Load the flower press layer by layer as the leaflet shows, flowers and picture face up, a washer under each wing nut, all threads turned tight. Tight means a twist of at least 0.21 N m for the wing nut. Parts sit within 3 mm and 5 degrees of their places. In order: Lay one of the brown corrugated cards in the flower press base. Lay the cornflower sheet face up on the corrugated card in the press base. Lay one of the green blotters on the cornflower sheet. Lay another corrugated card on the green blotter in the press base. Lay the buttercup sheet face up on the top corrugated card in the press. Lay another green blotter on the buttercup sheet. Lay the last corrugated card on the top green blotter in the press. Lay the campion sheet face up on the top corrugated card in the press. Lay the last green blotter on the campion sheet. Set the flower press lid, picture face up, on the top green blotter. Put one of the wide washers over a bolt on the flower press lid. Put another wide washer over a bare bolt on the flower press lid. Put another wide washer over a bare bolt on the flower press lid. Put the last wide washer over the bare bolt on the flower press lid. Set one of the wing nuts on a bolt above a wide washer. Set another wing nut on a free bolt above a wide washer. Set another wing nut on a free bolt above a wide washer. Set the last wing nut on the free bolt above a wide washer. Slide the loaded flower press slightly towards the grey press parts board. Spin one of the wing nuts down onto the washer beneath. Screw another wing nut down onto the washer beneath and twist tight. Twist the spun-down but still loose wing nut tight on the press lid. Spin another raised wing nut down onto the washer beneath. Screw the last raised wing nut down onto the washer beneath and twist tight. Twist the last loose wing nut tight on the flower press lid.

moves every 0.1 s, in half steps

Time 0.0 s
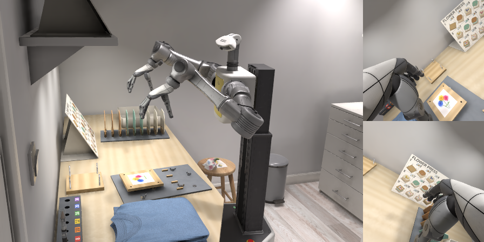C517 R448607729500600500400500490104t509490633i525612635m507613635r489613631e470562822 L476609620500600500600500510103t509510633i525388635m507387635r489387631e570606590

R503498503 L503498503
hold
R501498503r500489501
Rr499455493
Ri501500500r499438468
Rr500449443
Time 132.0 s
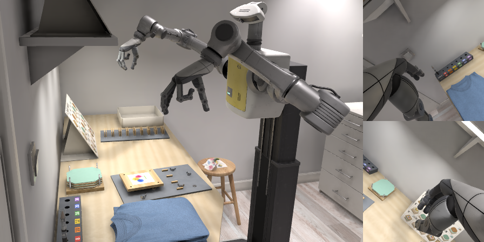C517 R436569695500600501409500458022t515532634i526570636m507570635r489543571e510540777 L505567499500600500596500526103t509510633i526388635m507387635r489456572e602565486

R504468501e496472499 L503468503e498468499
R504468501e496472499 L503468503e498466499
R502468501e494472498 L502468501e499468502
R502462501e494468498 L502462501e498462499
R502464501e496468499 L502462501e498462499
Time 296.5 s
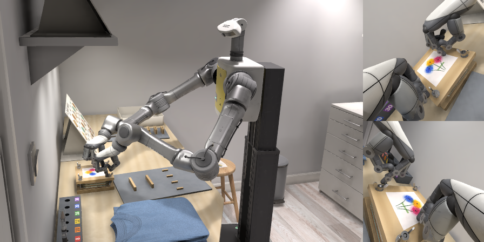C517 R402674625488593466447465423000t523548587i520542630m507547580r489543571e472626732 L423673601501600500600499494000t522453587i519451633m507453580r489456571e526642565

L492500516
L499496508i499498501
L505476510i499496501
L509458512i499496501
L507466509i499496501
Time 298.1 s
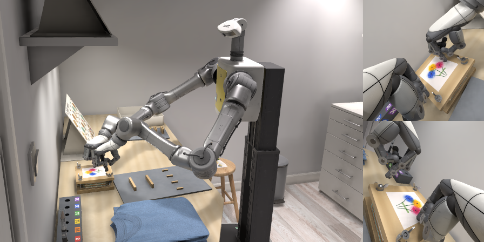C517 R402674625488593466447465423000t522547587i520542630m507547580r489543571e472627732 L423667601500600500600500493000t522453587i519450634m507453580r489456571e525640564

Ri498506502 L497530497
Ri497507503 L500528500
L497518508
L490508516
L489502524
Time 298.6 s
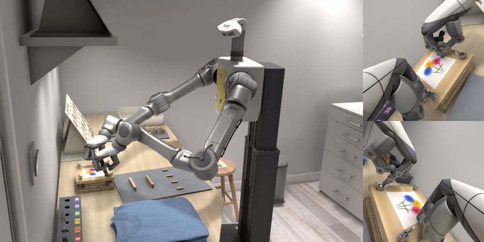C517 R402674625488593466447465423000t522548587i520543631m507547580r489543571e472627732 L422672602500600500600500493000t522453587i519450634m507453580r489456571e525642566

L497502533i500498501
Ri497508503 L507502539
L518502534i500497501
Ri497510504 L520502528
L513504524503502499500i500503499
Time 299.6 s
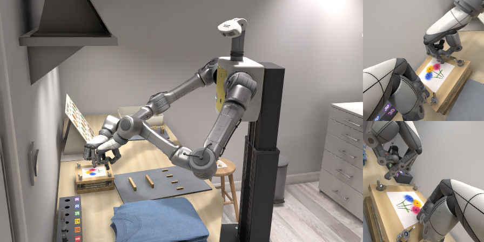C517 R403674625488593466447465423000t522548587i520544631m507547580r489543571e472627733 L424666604499600500600501493000t522453587i519451633m507453580r489456571e525641565

hold
Li499497501
Ri496511504
hold
Ri497507504
Ri496509504
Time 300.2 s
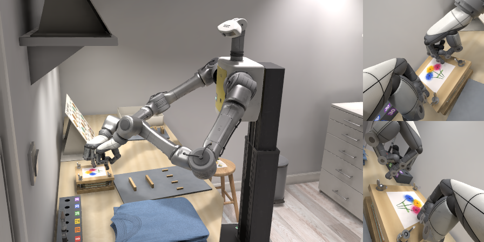C517 R402674625488593466447465423000t523548587i520545630m507547580r489543571e472627732 L423666604500600500600500493000t522453587i519449634m507453580r489456571e524641565

Ri497507504 L499502497i500499500
Ri498505502
Ri498504502
Ri498505502 Li500498501
hold
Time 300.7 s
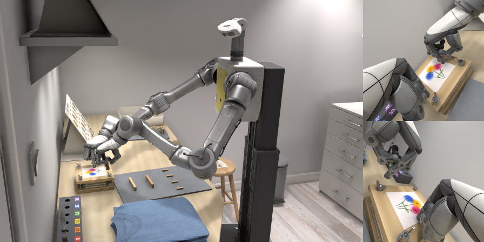C517 R402674625488593466447465423000t523548587i520543631m507547580r489543571e472627732 L423666603500600500600500493000t522453587i519451634m507453580r489456571e525641565

L492500499500502500500
L459498490500516500500
L424498480500530500500
L408498474500536500500
L406496471500538500500
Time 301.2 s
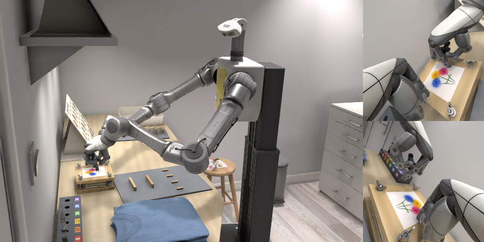C517 R402674625488593466447465423000t523548587i520543631m507547580r489543571e472627732 L410666600500600500597500475000t522453587i519449634m507453580r489456571e515633565

L408494474500538500500
L415494476499536502500
Ri498506502 L444496484501522503500
L477498494501508503500
Ri498507503
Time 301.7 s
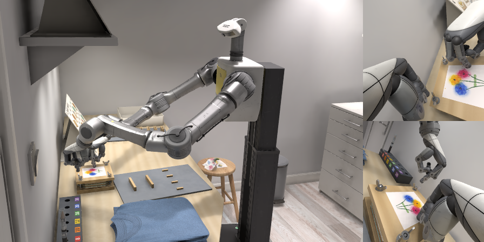C517 R402674625488593466447465423000t523548587i520543630m507547580r489543571e472627732 L393664595500600500588500452000t522453587i519449634m507453580r489456571e500622570

Ri498506503
hold
Ri498504502
L498504499
L491506501
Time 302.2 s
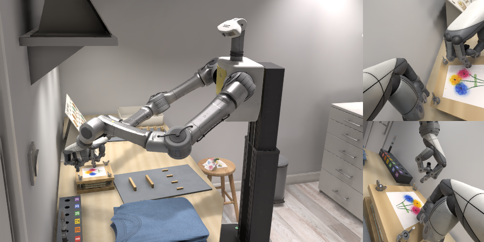C517 R402674625488593466447465423000t523548587i520543630m507547580r489543571e472627732 L393665594500600500588500452000t522453587i519449634m507453580r489456571e500622570

Ri498503502 L483510500498500499500
Ri499503502 L487520502
L496530501
L498530499
L499524502
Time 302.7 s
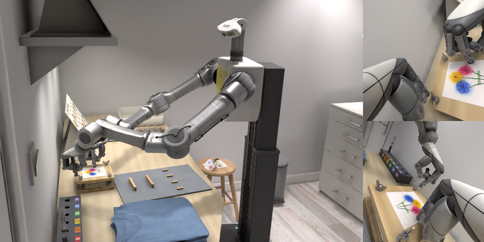C517 R402674625488593466447465423000t522548587i520543631m507547580r489543571e472627732 L391670595500600500588500452000t522453587i519449634m507453580r489456571e499623572

Ri498505502 L509514516
L520506528
Ri498506502 L527502525
Ri498507503 L532502511i500501500
Ri498507503 L530502494
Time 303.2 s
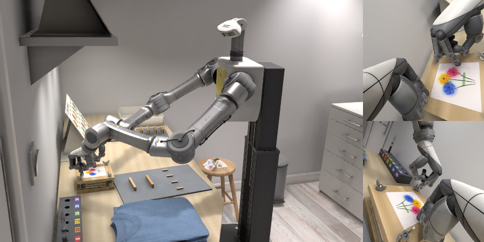C517 R402674625488593466447465423000t522548587i520543631m507547580r489543571e472627732 L397671599500600499588500452000t522453587i519446635m507453580r489456571e504627570

Ri498507503 L527502478i500503499
Ri498507503 L529502459
Ri498507503 L525504447
Ri497508503 L479502446i500503499
L432502459i500501500
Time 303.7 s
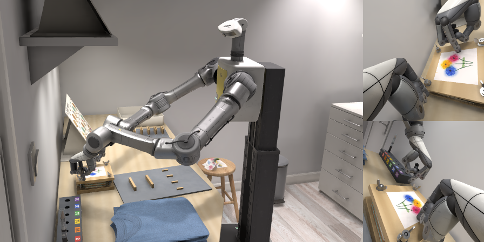C517 R403674625488593466447465423000t522548587i520544631m507547580r489543571e472627733 L399672587500600500588500452000t522453587i519449634m507453580r489456571e508626565

Ri497508503 L434500502
Ri497509503 L461500539i500499500
L485500548
L497500539
L508504532i500498501
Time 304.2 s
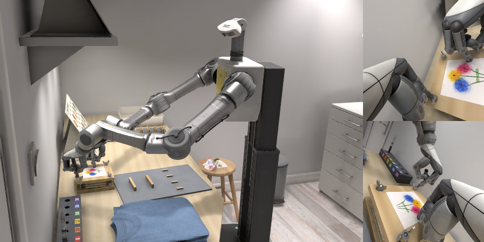C517 R402674625488593466447465423000t523548587i520544631m507547580r489543571e472627732 L392671595500600499588500452000t522453587i519451634m507453580r489456571e499624573

L515504529
L526502522i499498501
Ri497508503 L532502511
Ri498507503 L531504496
L529504478i500502499
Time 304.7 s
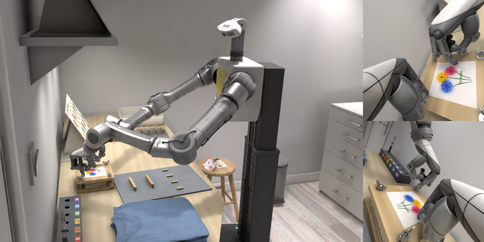C517 R402674625488593466447465423000t523548587i520545630m507547580r489543571e472627732 L399672599500600499588500452000t522453587i518444636m507453580r489456571e505628569

Ri497507503 L529502459
Ri498507503 L523502447i501506498
Ri498506503 L477500445
Ri498505503 L433502457i500502500
L434500500
